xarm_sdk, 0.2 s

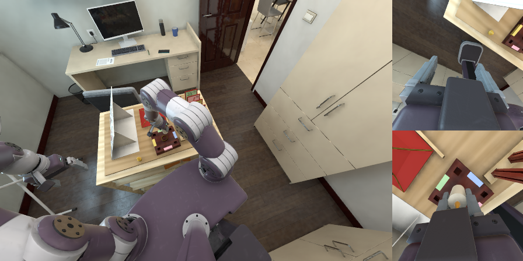R 497 -150 132, 12 -17 -98, -81 -59 1, 39. L 391 292 365, 0 0 -100, 0 -100 0, 94. Base. Head -38 60. Camera -4 -40 912, 39 -31 -87, -61 -79 0
right.set_servo_cartesian([497.3, -149.8, 132.2, 179.6, -12.1, -53.8])
right.set_gripper_position(354)
left.set_servo_cartesian([391.2, 291.6, 364.6, -179.8, 0.0, -0.2])
left.set_gripper_position(850)
base.move(0.0, 0.0, 0.0)
head.move(-37.9, 59.9)

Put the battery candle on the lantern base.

right.set_servo_cartesian([478.9, -124.9, 125.6, 179.4, -11.6, -57.8])
right.set_gripper_position(244)
left.set_servo_cartesian([391.5, 291.8, 364.8, -179.9, -0.1, -0.2])
head.move(-37.8, 59.9)
